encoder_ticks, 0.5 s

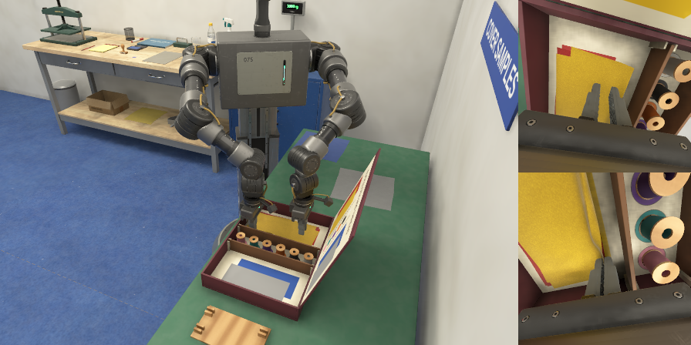R joints 81 5 -123 79 -56 -2 106, 511 -89 828, -1 0 -100, 86 -51 0, 2. L joints 83 1 -119 64 -62 3 36, 574 82 858, 3 4 -100, 86 -50 0, 16. Torso joints 834. Base. Camera 1518 -193 1752, -82 10 -56, 12 99 0
2974,2106,651,2946,1413,2025,3254,2,2987,2055,692,2774,1343,2085,2460,16,834,0,0,2048

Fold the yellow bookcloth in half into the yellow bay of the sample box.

2974,2106,650,2946,1413,2025,3254,5,2969,2119,709,2909,1354,2007,2513,0,834,0,0,2048
